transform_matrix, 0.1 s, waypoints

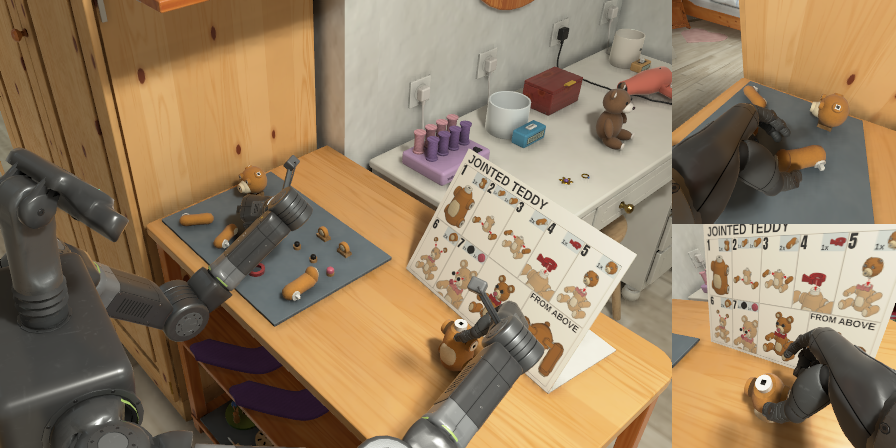R 696 -115 111, -11 66 -74, 99 17 0, 47, tips 15 4 124, 15 89 126, 6 44 74, -10 41 66, -21 39 59. L 550 464 62, 48 52 -71, 74 -68 0, 49, tips 15 -15 124, 24 -79 125, 6 -79 125, -10 -40 66, -21 -39 60. Base. Camera 27 -764 1028, 40 69 -61, 86 -51 -1
right matrix: -0.128 0.986 -0.110 0.696 0.732 0.169 0.660 -0.115 0.669 0.004 -0.744 0.111; gripper: 0.047; thumb: 0.015 0.004 0.124; index: 0.015 0.089 0.126; middle: 0.006 0.044 0.074; ring: -0.010 0.041 0.066; little: -0.021 0.039 0.059
left matrix: 0.477 0.737 0.480 0.550 0.520 -0.676 0.522 0.464 0.709 0.001 -0.705 0.062; gripper: 0.049; thumb: 0.015 -0.015 0.124; index: 0.024 -0.079 0.125; middle: 0.006 -0.079 0.125; ring: -0.010 -0.040 0.066; little: -0.021 -0.039 0.060
base: 0.000 0.000 0.000

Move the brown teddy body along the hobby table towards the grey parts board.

right matrix: -0.131 0.985 -0.109 0.696 0.728 0.170 0.664 -0.114 0.673 0.008 -0.740 0.111; ring: -0.010 0.040 0.066
left matrix: 0.479 0.733 0.484 0.551 0.512 -0.680 0.524 0.463 0.713 -0.003 -0.701 0.060; index: 0.024 -0.078 0.126
base: 0.001 0.000 0.001
